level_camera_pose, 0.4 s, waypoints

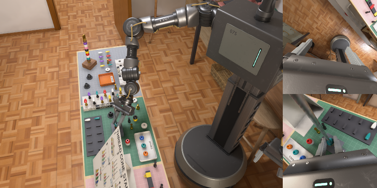R -136 1084 770, -41 71 -57, -82 0 58, 24. L 424 758 347, 0 100 0, -63 0 78, 110. Camera 1160, 0 74 67, 100 0 0
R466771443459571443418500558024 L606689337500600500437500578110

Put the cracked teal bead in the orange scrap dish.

R466735442459571443418500558000
